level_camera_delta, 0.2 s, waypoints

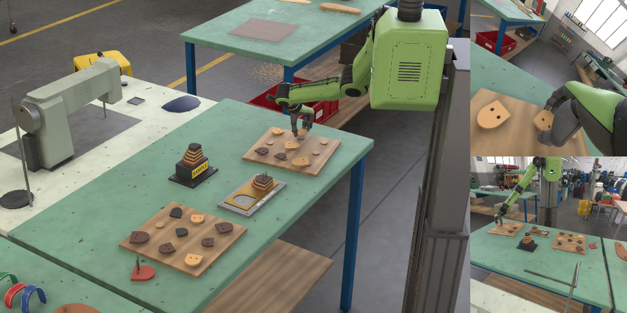R 241 1236 2370, 4 100 3, 70 -4 71, 41, tips 15 18 124, 24 73 125, 6 74 125, -10 42 56. Base. Camera 1283, 0 49 87, 100 1 0

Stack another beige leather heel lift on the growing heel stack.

R474459483499481497486t503532491i498484496m500484495r500500500 B500500500
